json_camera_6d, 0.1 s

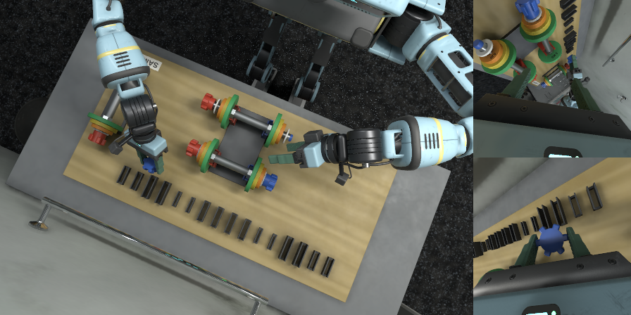R -245 21 1042, -2 65 76, -82 -44 36, 53. L 117 -11 908, -75 6 66, -60 35 -72, 78. Base. Camera 1160, -1 -12 -99
{"right": {"position": [-0.245, 0.021, 1.042], "rotation": [-0.569, 0.619, -0.542, -0.822, -0.440, 0.361], "gripper": 0.053}, "left": {"position": [0.117, -0.011, 0.908], "rotation": [0.275, 0.935, 0.225, -0.599, 0.350, -0.720], "gripper": 0.078}, "base": [0.000, 0.000, 0.000]}

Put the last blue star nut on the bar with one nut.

{"right": {"position": [-0.196, 0.009, 1.024], "rotation": [-0.582, 0.611, -0.537, -0.810, -0.380, 0.446], "gripper": 0.043}, "left": {"position": [0.099, -0.018, 0.904], "rotation": [0.386, 0.830, 0.403, -0.559, 0.558, -0.613], "gripper": 0.078}, "base": [0.000, 0.000, 0.000]}
